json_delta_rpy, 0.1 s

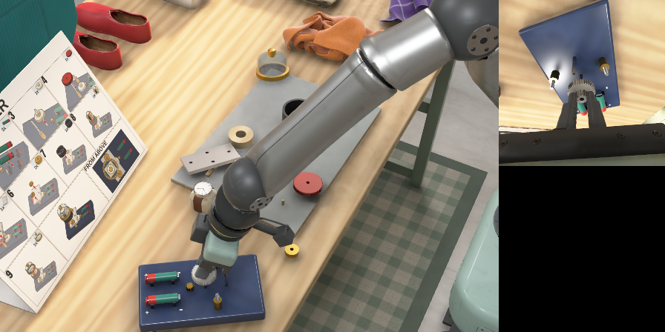R 509 364 87, 31 14 -94, -41 91 0, 13. Base. Camera 121 909 1027, 33 -60 -73, -87 -49 0

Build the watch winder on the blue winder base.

{"arm": {"position": {"x": 0.2, "y": 0.0, "z": -2.6}, "rotation": {"roll": 0.0, "pitch": 0.0, "yaw": -0.3}, "grip": 0.00}}
